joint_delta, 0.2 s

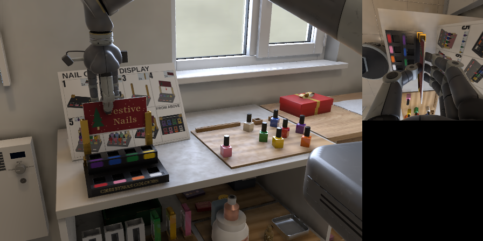R joints -48 54 -15 54 -14 80 6, 634 480 1004, 11 1 -99, 98 14 11, 0, tips 0 -11 175, 30 9 178, 0 9 178, -30 9 178. Torso joints 774. Camera -232 450 1260, 92 -20 -34, -21 -98 -1

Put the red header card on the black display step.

R500506503512508475509500t500526486i500487495m500485493r500486493
